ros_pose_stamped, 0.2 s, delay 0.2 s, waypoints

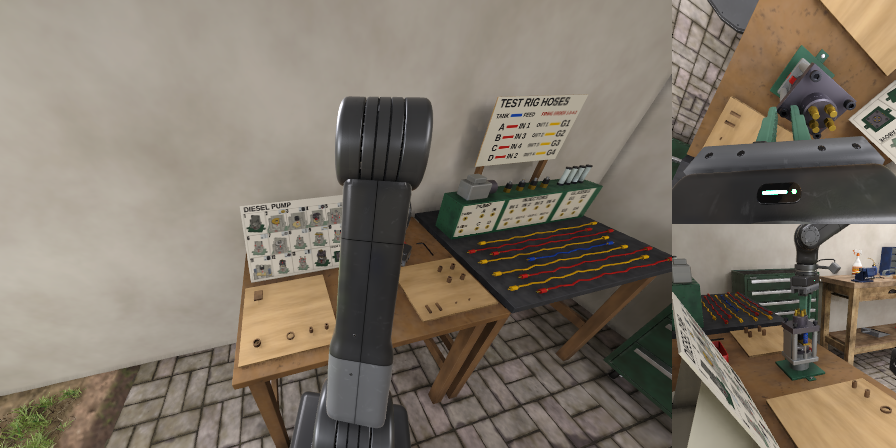R 473 -80 161, 0 0 -100, 45 89 0, 19. Base. Camera -81 11 700, 83 11 -55, 13 -99 0
pose: {position: {x: 0.4727, y: -0.0802, z: 0.1614}, orientation: {x: 0.234, y: 0.972, z: 0.002, w: 0.001}}
gripper: {position: 0.0187}
base: {forward: 0.0000, left: 0.0000, turn_left: 0.000}

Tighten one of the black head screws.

pose: {position: {x: 0.4722, y: -0.0796, z: 0.1612}, orientation: {x: 0.236, y: 0.972, z: 0.002, w: 0.001}}
gripper: {position: 0.0000}
base: {forward: -0.0001, left: 0.0001, turn_left: 0.000}
